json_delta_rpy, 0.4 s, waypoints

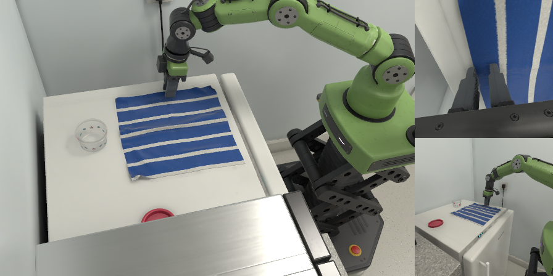R 565 -186 24, 15 0 -99, 0 100 0, 20. Camera 744 668 882, -22 -59 -78, -96 26 7

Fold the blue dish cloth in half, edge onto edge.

{"arm": {"position": {"x": -0.6, "y": -0.1, "z": -11.1}, "rotation": {"roll": -0.1, "pitch": -0.1, "yaw": 0.0}, "grip": 0.10}}
